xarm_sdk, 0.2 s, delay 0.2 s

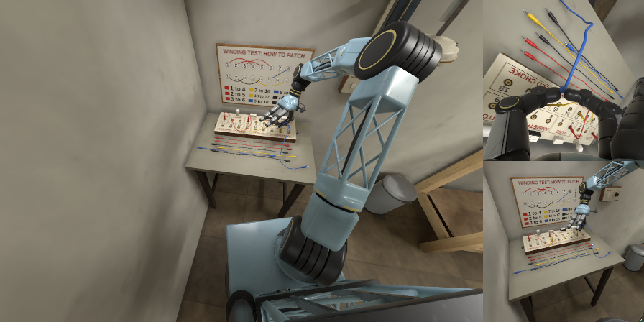R 706 -111 145, -26 33 -91, -29 87 40, 3, tips 0 -16 158, 30 126 156, 0 10 160, -30 126 156. Base. Camera 12 195 786, 58 -7 -81, -12 -99 0
arm.set_servo_cartesian([705.7, -111.0, 144.6, 156.4, -7.4, -158.3])
arm.set_gripper_position(16)
arm.move_thumb(0.0, -16.0, 158.3)
arm.move_index(30.3, 125.7, 155.9)
arm.move_middle(0.0, 10.1, 160.2)
arm.move_ring(-30.3, 125.5, 156.2)
base.move(0.0, 0.0, 0.0)

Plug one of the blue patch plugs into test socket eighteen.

arm.set_servo_cartesian([756.4, -185.9, 119.0, 172.3, -19.3, -142.8])
arm.set_gripper_position(0)
arm.move_thumb(0.0, -2.6, 149.7)
arm.move_index(30.3, 125.9, 155.6)
arm.move_middle(0.0, -11.0, 145.2)
arm.move_ring(-30.3, 127.5, 154.2)
